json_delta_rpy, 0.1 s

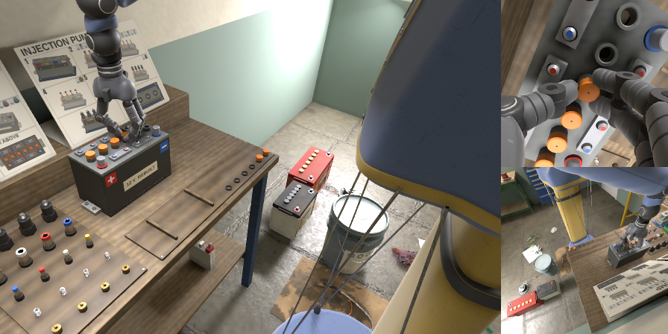R 803 61 1006, -4 -3 -100, -96 -29 4, 10, tips 0 -17 175, 15 17 177, -15 16 177. Base. Camera 167 704 1565, 28 -74 -61, -91 -41 9

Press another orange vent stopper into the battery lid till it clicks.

{"arm": {"position": {"x": -0.2, "y": -0.4, "z": -1.9}, "grip": 0.00}}
